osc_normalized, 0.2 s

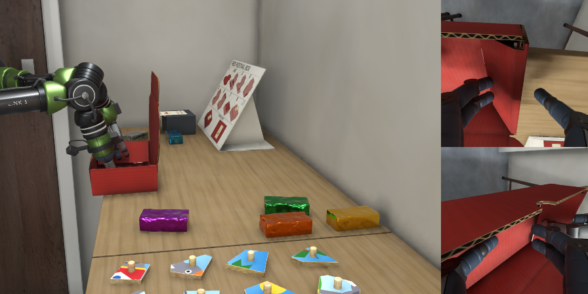R 465 -9 38, 23 67 -71, -17 74 65, 46, tips 0 -32 145, 12 32 147, -12 32 147. L 480 120 46, 34 1 -94, 1 100 1, 56, tips 0 37 146, 12 -37 147, -12 -36 147. Base. Camera 526 -1176 394, 18 95 -26, 98 -19 0

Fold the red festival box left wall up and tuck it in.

[0.000, 0.000, 0.000, 0.000, 0.000, 0.000, -0.22, 0.000, 0.000, 0.000, 0.000, 0.000, 0.000, 0.000, 0.000, 0.000, 0.003, 0.027, -0.031, -0.013, -0.001, 0.041, 0.20, 0.000, -0.013, 0.000, 0.000, -0.042, -0.002, 0.000, 0.012, 0.000, 0.000, 0.000, 0.000]
